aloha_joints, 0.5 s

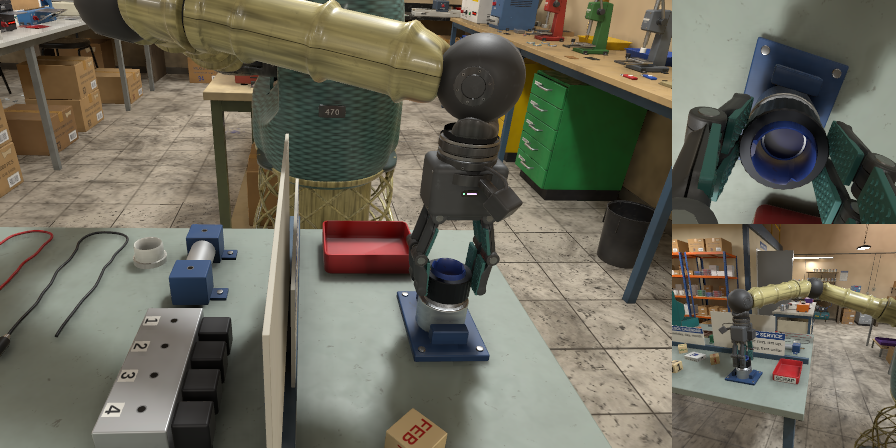R joints 106 13 77 81 106 83 -116, 800 119 943, 0 0 -100, 2 -100 0, 57. Torso joints 546. Base. Camera 1298 -52 1270, -88 6 -46, 5 100 4
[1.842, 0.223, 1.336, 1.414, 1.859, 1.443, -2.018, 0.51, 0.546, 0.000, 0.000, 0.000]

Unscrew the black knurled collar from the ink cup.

[1.844, 0.220, 1.333, 1.415, 1.856, 1.447, -2.015, 0.63, 0.545, 0.000, 0.000, 0.000]
